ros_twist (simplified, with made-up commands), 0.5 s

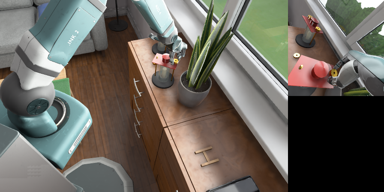R 619 -260 164, -1 0 -100, 89 -45 -1, 16, tips 16 25 124, 15 67 125, 6 44 70. Base. Camera -89 -353 810, 56 19 -80, 37 -93 3

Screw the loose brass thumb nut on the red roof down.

twist: {linear: {x: 0.000, y: 0.000, z: 0.000}, angular: {x: 0.00, y: 0.00, z: 0.00}}
gripper: {position: 0.000}
thumb: {thumb_x: -0.022, thumb_y: 0.028, thumb_z: 0.001}
index: {index_x: 0.023, index_y: -0.026, index_z: -0.001}
middle: {middle_x: 0.000, middle_y: 0.000, middle_z: 0.000}
cmd_vel: {linear: {x: 0.000, y: 0.000}, angular: {z: 0.000}}
